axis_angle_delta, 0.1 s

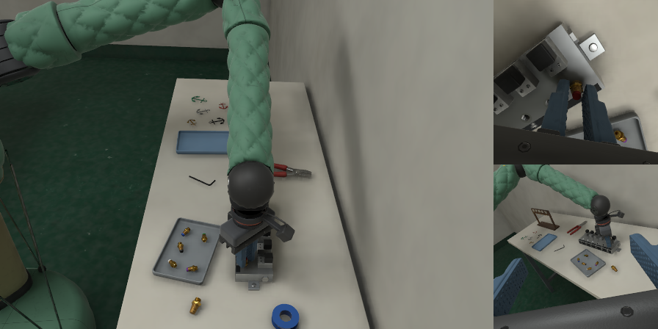R 648 -92 1227, -5 98 -19, 100 3 -9, 110. L 708 405 850, 0 0 -100, -6 -100 0, 16. Camera 1085 -32 1563, -52 58 -62, 72 69 5

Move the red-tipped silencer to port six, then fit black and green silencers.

right position: 0.0 0.0 0.0; rotation: 0.11 0.45 0.89 0.1
left position: 0.0 0.0 0.0; rotation: 0.00 0.00 1.00 25.0
